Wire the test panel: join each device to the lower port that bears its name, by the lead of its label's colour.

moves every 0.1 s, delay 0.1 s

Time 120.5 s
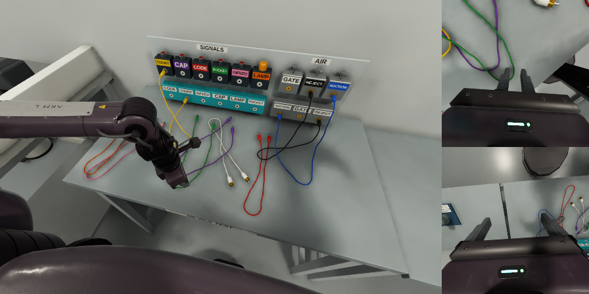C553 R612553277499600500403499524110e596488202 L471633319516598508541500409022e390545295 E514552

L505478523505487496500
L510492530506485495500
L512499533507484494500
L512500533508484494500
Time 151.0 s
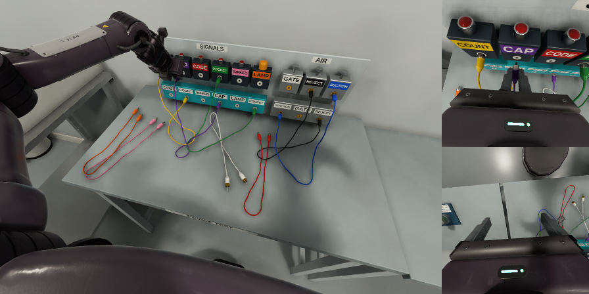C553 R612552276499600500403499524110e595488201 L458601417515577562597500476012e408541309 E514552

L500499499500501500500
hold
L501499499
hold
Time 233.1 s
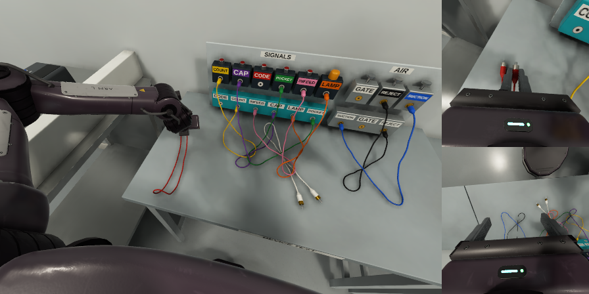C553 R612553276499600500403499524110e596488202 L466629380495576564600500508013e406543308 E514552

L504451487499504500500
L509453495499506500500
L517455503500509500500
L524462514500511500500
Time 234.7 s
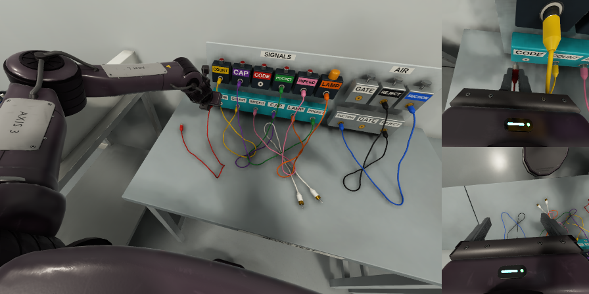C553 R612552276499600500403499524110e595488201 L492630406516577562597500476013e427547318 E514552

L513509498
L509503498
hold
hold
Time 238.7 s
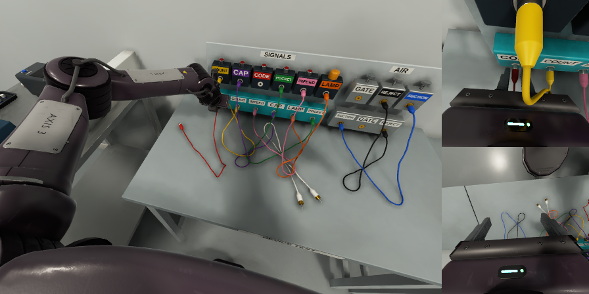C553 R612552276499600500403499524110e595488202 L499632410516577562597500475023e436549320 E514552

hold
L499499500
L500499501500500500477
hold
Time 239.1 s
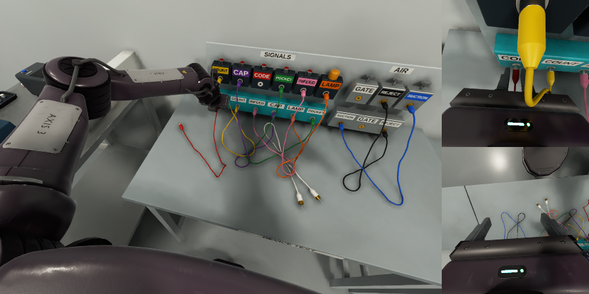C553 R612552276499600500403499524110e595488202 L499632411516577562597500475023e436549320 E514552

hold
hold
hold
hold
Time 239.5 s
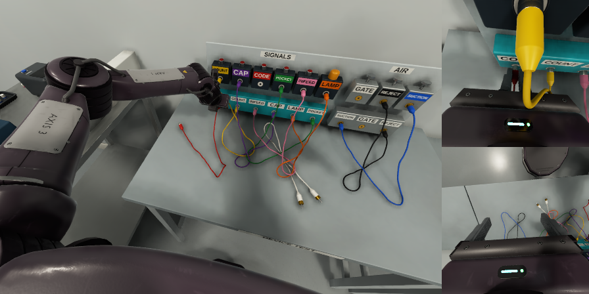C553 R612552276499600500403499524110e595488202 L499632411516577562597500475012e436549320 E514552

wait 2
L499499502
L500499505
L502500512
L503500518
L503499516
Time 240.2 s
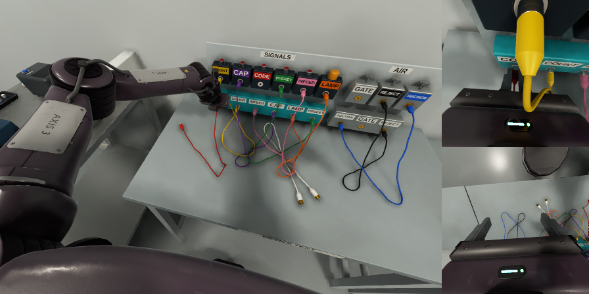C553 R612552277499600501403499524110e596488203 L500632413516578561597500475012e439550322 E514552

L502499515
L499499506
L497499498
L498499496
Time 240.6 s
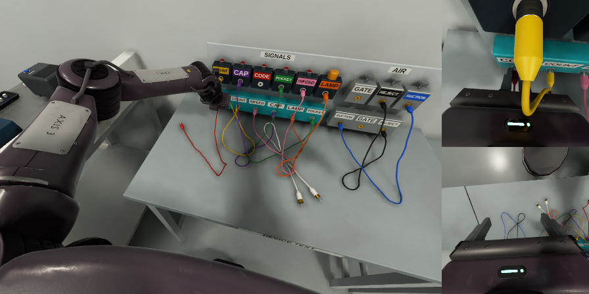C553 R612553277499600500403499524110e596488203 L500632412516577561597500475012e437550322 E514552

hold
hold
hold
L499499497500500500510
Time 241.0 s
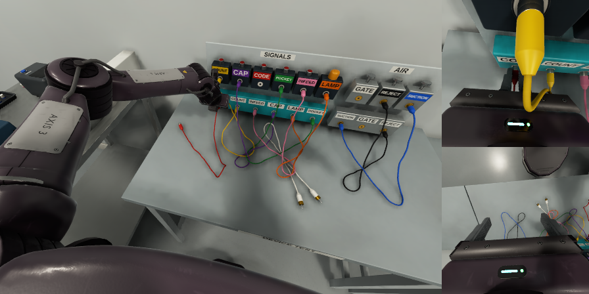C553 R612552276499600500403499524110e595488201 L499632411516577562597500475012e436550320 E514552

hold
hold
hold
hold
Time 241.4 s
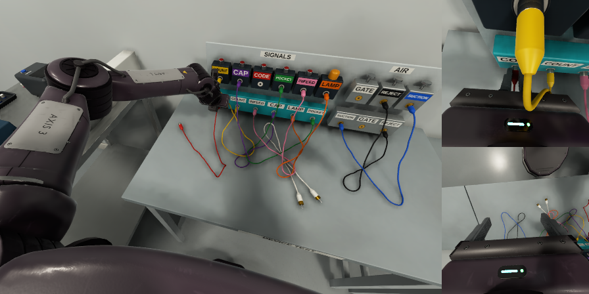C553 R612552276499600500403499524110e595488201 L499633411516577562597500475022e436550320 E514552

hold
L499498499
L497491493
L495482484
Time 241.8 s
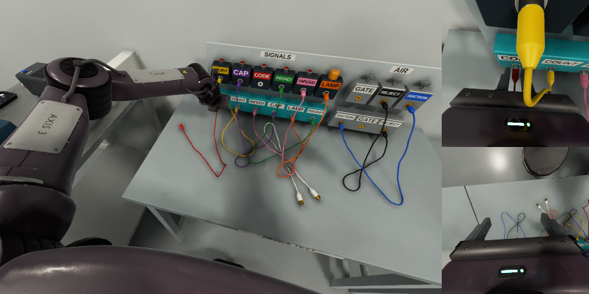C553 R612552276499600500403499524110e595488202 L499632411516577562597500475022e436550320 E514552

L492475472
L490472464
L489471460
L488471459e475482489
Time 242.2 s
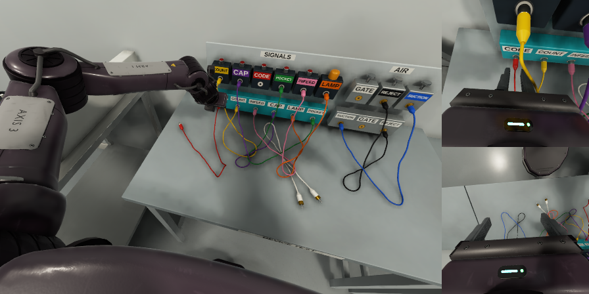C553 R612552276499600500403499524110e595488202 L496621397516576562597500475022e421542316 E514552

L488471459
L487473459500498500500
L483479462500493500500
L478486467499487501500
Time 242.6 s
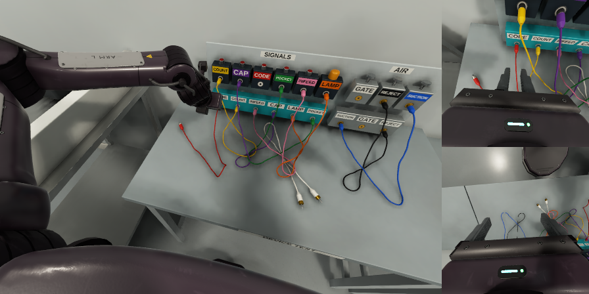C553 R612552276499600500403499524110e595488202 L490609380515576563597499478022e411536310 E514552

L477495476499483501500
L478502484499482500500
L479505490500482500500e511496505
L479506492500482501500e513491505
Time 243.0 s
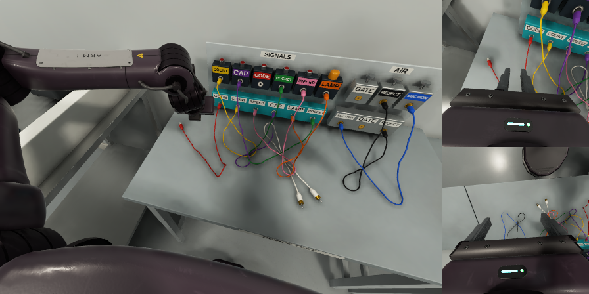C553 R612552277499600500403499524110e595488202 L481607370499577564600499502022e412534311 E514552

L478509493500482501500e515489505
L477512495500482500500e516491505
L475518501500482500500e513500506
L475524507500484500500e510509507
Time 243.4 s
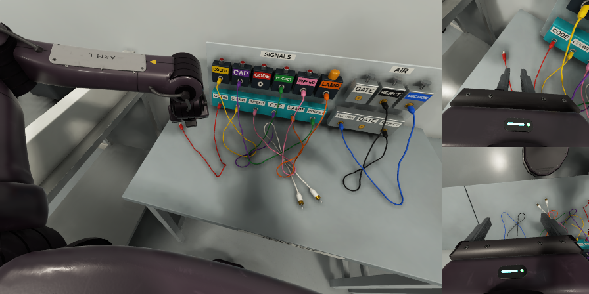C553 R612552276499600500403499524110e595488202 L471612369482577562596499529022e418531313 E514552

L478531515500489500500
L483533521500495500500
L488527519
L491518513
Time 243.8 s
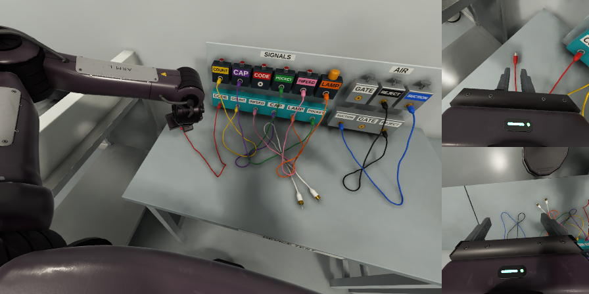C553 R612552276499600500403499524110e595488202 L462626376473577558591500542022e419538315 E514552

L496509506
L499502501500500500500
hold
hold
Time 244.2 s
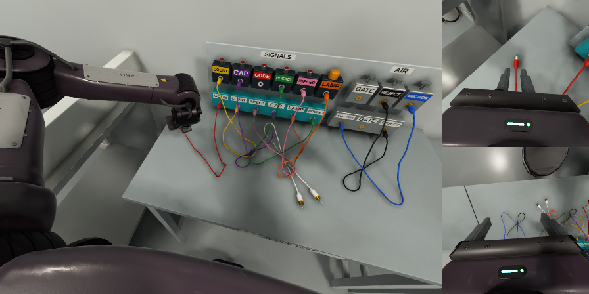C553 R612552276499600500403499524110e595488202 L461629379473577558591500542022e419539315 E514552

hold
hold
L497506504
L495513510500501500500
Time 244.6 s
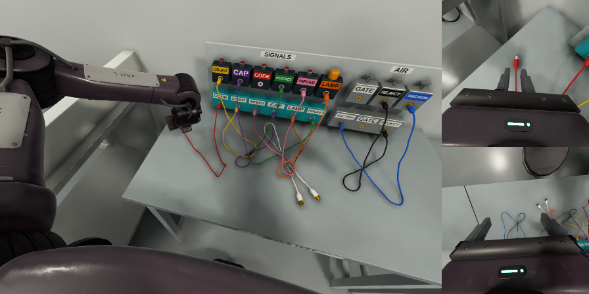C553 R612552276499600500403499524110e595488202 L461630379473577558591500542022e419539315 E514552

L494519515
L493521517501501500500
L494518514
L495513510500501499500
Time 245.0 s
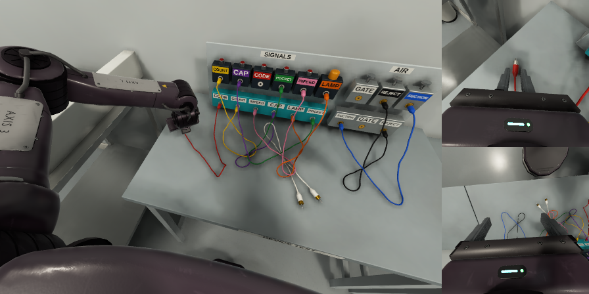C553 R612552276499600500403499524110e595488202 L458639386473576559591500541022e421544316 E514552

L496510507
L496509505
L498505503
hold
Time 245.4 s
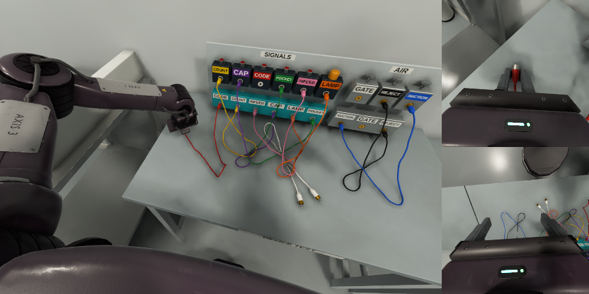C553 R612552276499600500403499524110e595488202 L457643389474577559591500541022e421546317 E514552

L500500500500500500477
hold
hold
hold
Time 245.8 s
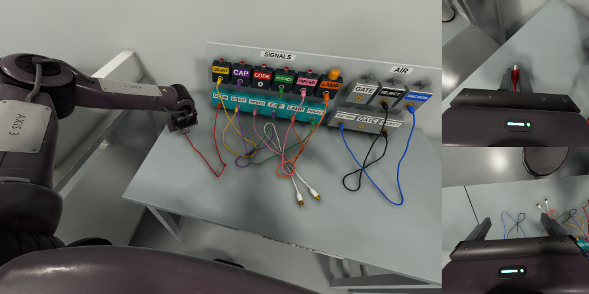C553 R612552276499600500403499524110e595488202 L457643390474577559591500541013e422546317 E514552

L500498499
L501489496500502500500
L502477493501503500500
L503463489501504500500
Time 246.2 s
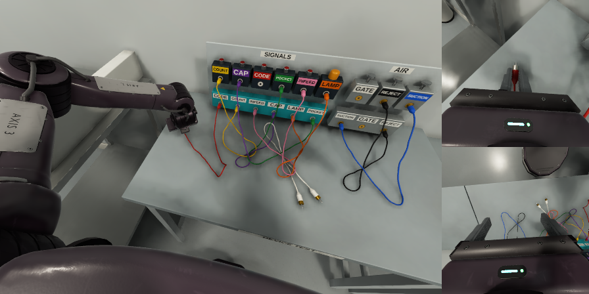C553 R612552276499600500403499524110e595488201 L458638388476577560592500538013e419544315 E514552

L504455486500505500500
L505451486500506500500
L507451487500506500500
L514453488499507500500
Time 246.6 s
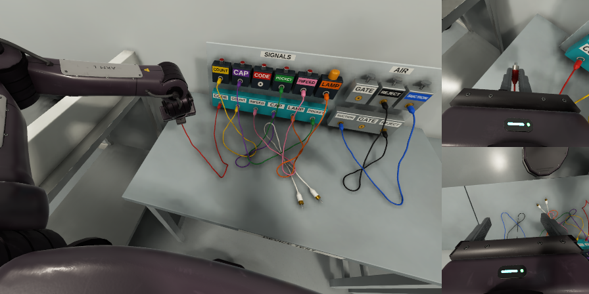C553 R612552276499600500403499524110e596488202 L460618383481576562595499530013e411535310 E514552

L523457490499509500500e502480496
L534467494500510501500
L543477498501511500500
L548485501500511500500
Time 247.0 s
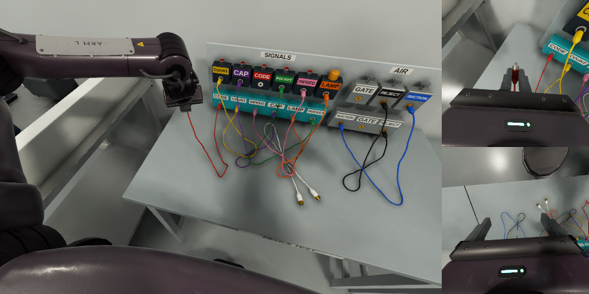C553 R612553276499600500403499523110e596488202 L472604380489577563599500517013e413529310 E514552

L550488502500511500500
L551490502500512500500e531493509
L550490501500512499500
L549488501501511499500
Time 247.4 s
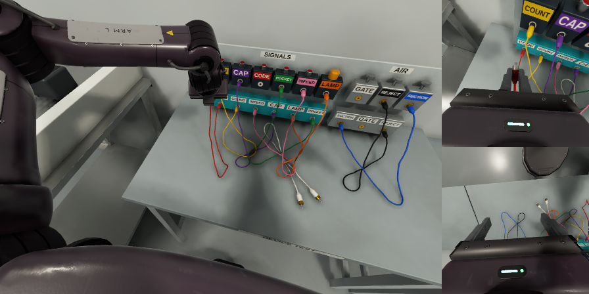C553 R612553276499600500403499524110e595488202 L494599381500577564600500499013e425526314 E514552

L549489502501511500500
L549490502500511500500
L549491503500511499500
L547499509500509499500
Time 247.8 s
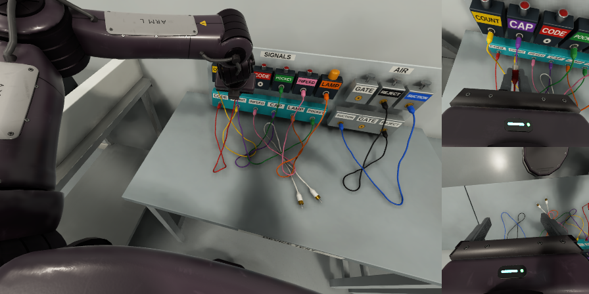C553 R612552276499600500403499524110e595488202 L520594383513577563598500481013e442525317 E514552

L542507516500506500500e541508503
L532512521501503500500e538511502
L521514522e530514501
L511511520
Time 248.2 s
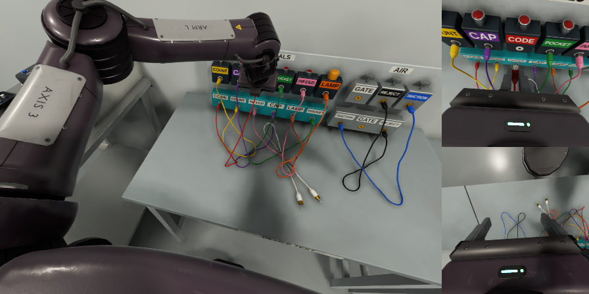C553 R611553276499600500403499523110e595488202 L535599392516577562597500475013e457530318 E514552

L504505517
L500501509
hold
L498499499
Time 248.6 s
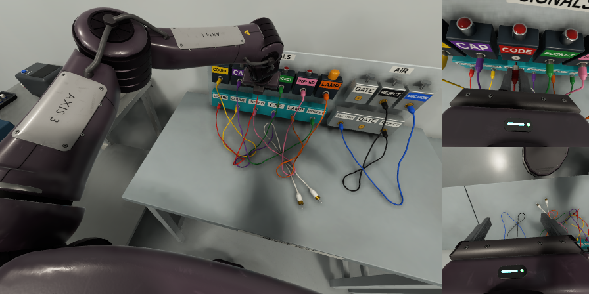C553 R611553276499600500403499523110e595488201 L537601396516576562597500475013e461532318 E514552

hold
hold
hold
L499500502
L500500506499501500500
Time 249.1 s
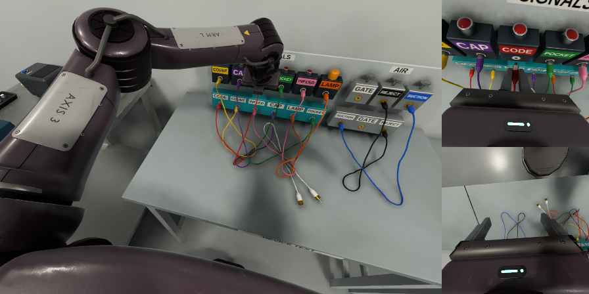C553 R611553276499600500403499524110e595488202 L537601397516576563597500475013e462532318 E514552

L501500507
L501499507
L501499508
L501499510
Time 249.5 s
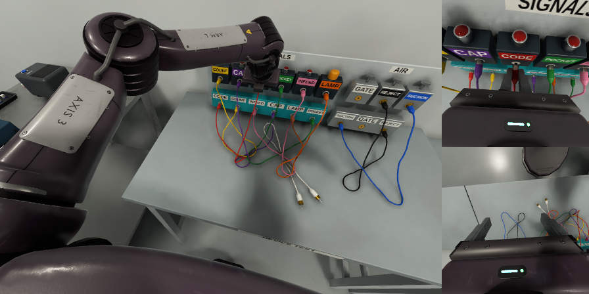C553 R611553276499600500403499524110e595488202 L538601400516577561597500474013e465533318 E514552

L503499514
L504499519
L503499516
L502499515
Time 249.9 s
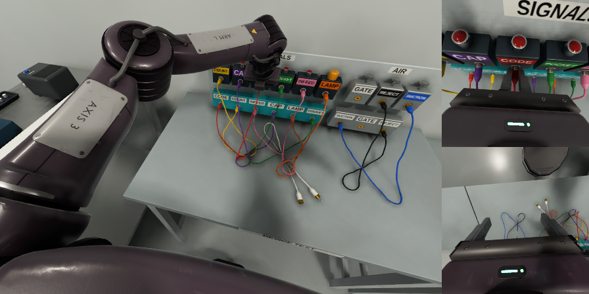C552 R612552277499600501403499524110e596488205 L539602404515579560597501474013e471536319 E514552

L500499507
L498499498
L498499496
hold
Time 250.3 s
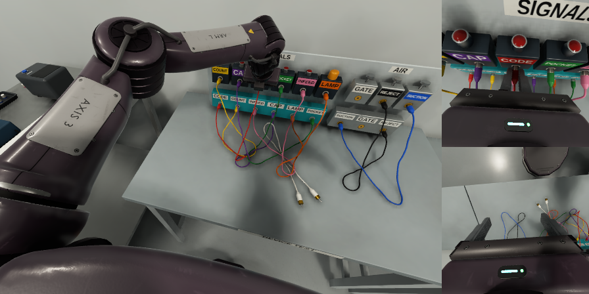C553 R612553277499600500403499524110e595488202 L538601401516577561597500475013e465534317 E514552

L498498497501500499500
hold
hold
L499498497500500500510
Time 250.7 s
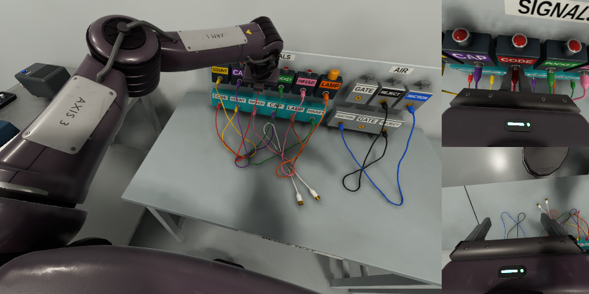C553 R611553276499600500403499524110e595488201 L538601401517577562597500475013e464534317 E514552

hold
L498498497
hold
L498498497
hold
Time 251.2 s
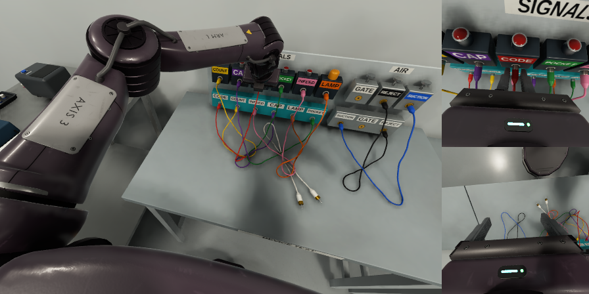C553 R611553276499600500403499524110e595488201 L538601401517577562597500474023e464534317 E514552

L498498499
L497492493
L495484487
L493475479
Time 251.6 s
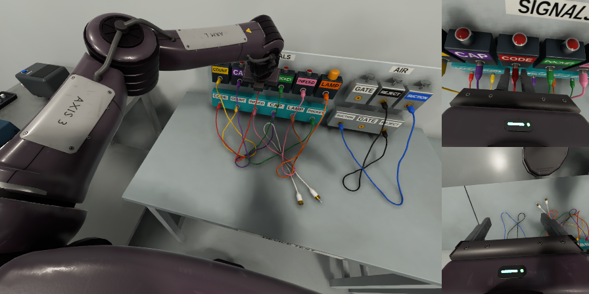C553 R611553276499600500403499524110e595488201 L537599399517577562597500474023e462531317 E514552

L492469474
L491467473
L491470475
L494476481
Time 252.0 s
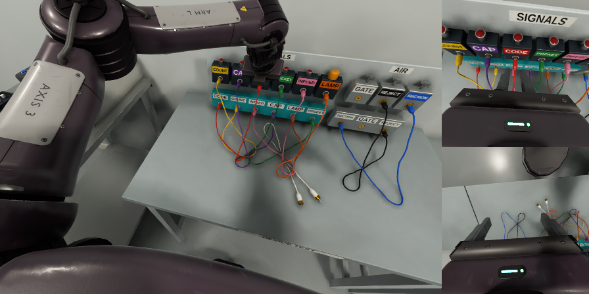C553 R611553276499600500403499524110e595488202 L535587390517576562597500474023e456524316 E514552

L496484487e497489495
L497492493
L498497497
hold
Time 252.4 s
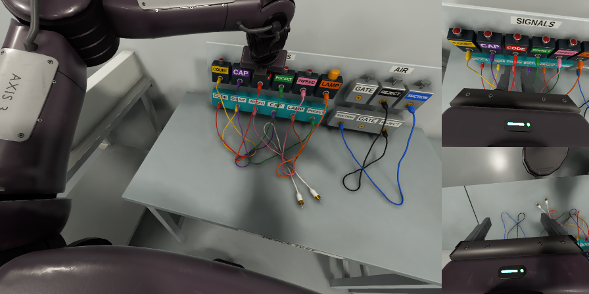C553 R612552276499600500403499524110e595488202 L533580384517577562597500475023e453519315 E514552

hold
B500498500
B501491500
B503481500
B505471500
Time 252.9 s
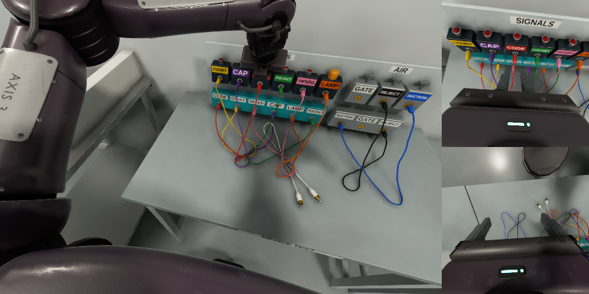C553 R612552276500600500403500524110e598488202 L534580384517577562597499475023e456519314 E514552

B506462500
B507455500
B507450501
B508447501
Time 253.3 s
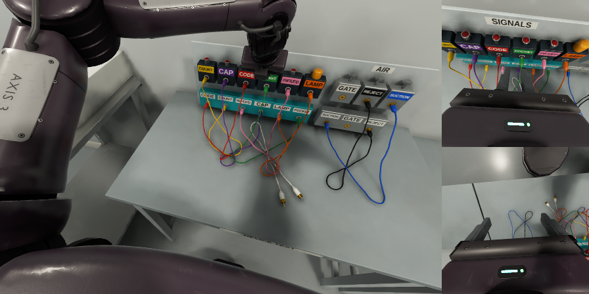C553 R612552276499600500403499524110e598488201 L534580384517577562597500474023e456519314 E514552

B508445500
B508446500
B508448501
B508452501
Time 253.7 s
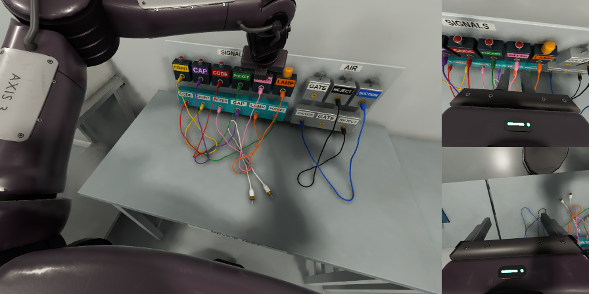C553 R611552276499600500403499524110e597488202 L533580384516577562597500475023e455519314 E514552

B507457500
B505465500
B504473500
B502482500
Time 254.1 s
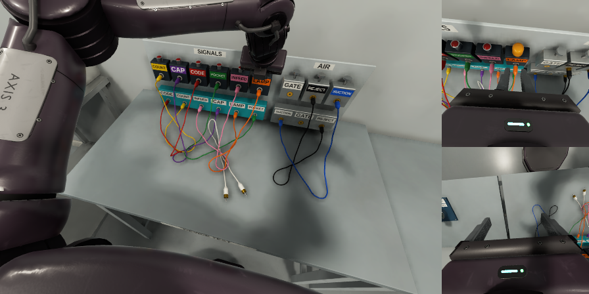C553 R611553276499600500403499523110e595488202 L532580384516577562597500475023e452519314 E514552

B501492500
hold
hold
hold
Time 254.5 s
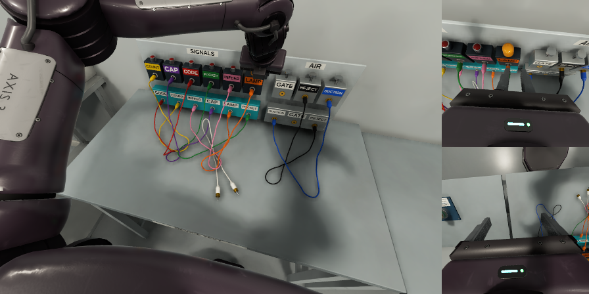C553 R611552276499600500403499523110e594488202 L532580384516577562597500475023e451519315 E514552

hold
hold
hold
hold
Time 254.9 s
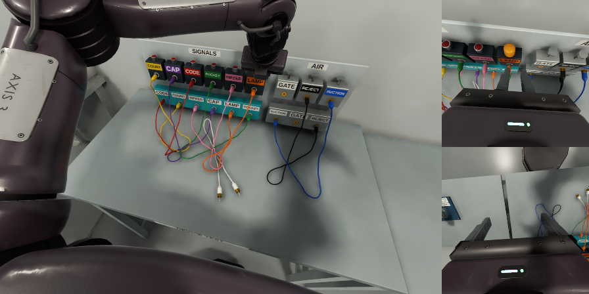C553 R612552276499600500403499524110e595488202 L533580384516577562597500475023e453519314 E514552

hold
L495501494500504500500
L493503487500509500500
L490504482500513500500
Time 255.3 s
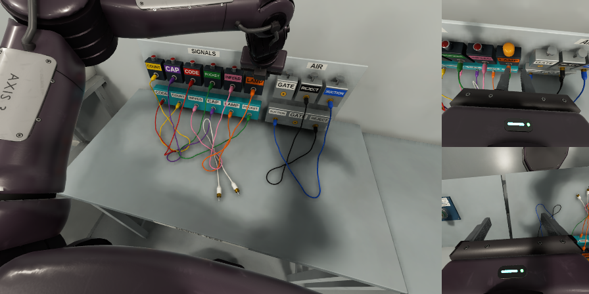C553 R611552276499600500403499524110e595488202 L533580383518577561596500472023e451519315 E514552

L487506479500515500500
L487507477500517500500
L487507476499518500500
L487507476499518500500
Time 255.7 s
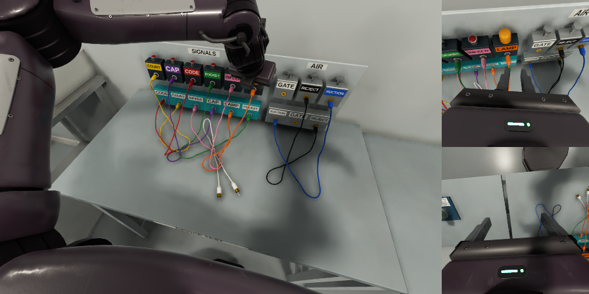C553 R611552276499600500403499524110e595488202 L528583373533577555586500448023e432521314 E514552

L487507476500518500500
L486507475500518500500
L486507475499518500500
L487508476499518500500e474506490
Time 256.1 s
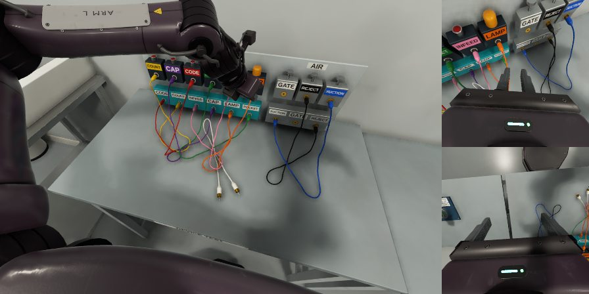C553 R612552276499600500403499524110e595488202 L522587362546577544568500427023e417525310 E514552

L487508476500518501500e476506490
L487507476500518501500e477507490
L487507476499518500500
L487507476499518500500
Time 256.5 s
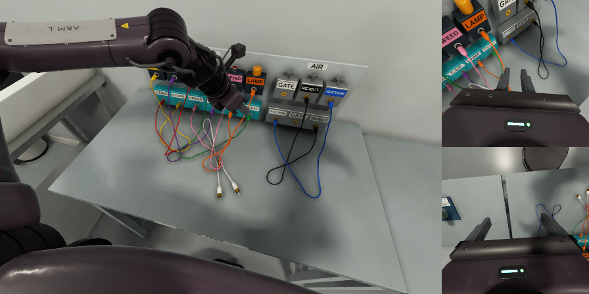C553 R612552276499600500403499524110e595488202 L517591352556578529545501411023e407528305 E514552

L487507475500518500500
L487507476500518500500
L487507476500518500500
L488508477500518501500
